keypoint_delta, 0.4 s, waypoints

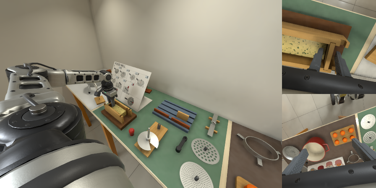R 395 69 -165, 0 100 0, -67 0 74, 110. L -207 427 512, 0 100 1, -76 0 65, 30. Base. Head 48 34. Camera 501, 0 56 83, 100 0 0

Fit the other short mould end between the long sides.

R500500500 L503483500497500498498500499 B500500500 E499500
